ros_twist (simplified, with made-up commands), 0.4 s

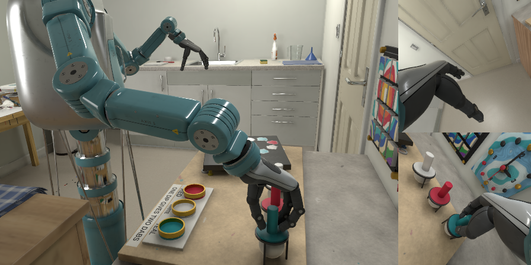R 425 -661 95, 0 -1 -100, 100 -9 0, 20, tips 14 28 124, 21 63 125, 4 63 125. L 454 337 269, 0 0 -100, -100 0 0, 96, tips 15 12 123, 21 -106 124, 4 -106 125. Base. Camera 223 -1107 432, 16 94 -32, 98 -18 -4

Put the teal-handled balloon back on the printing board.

right_twist: {linear: {x: 0.000, y: 0.000, z: 0.002}, angular: {x: 0.00, y: 0.00, z: 0.00}}
right_gripper: {position: 0.030}
right_thumb: {thumb_x: 0.002, thumb_y: -0.007, thumb_z: 0.000}
right_index: {index_x: 0.000, index_y: 0.011, index_z: 0.000}
right_middle: {middle_x: 0.000, middle_y: 0.011, middle_z: 0.000}
left_twist: {linear: {x: 0.000, y: 0.000, z: 0.000}, angular: {x: 0.00, y: 0.00, z: 0.00}}
left_gripper: {position: 0.096}
left_thumb: {thumb_x: 0.000, thumb_y: 0.000, thumb_z: 0.000}
left_index: {index_x: 0.000, index_y: 0.000, index_z: 0.000}
left_middle: {middle_x: 0.000, middle_y: 0.000, middle_z: 0.000}
cmd_vel: {linear: {x: 0.000, y: 0.000}, angular: {z: 0.000}}
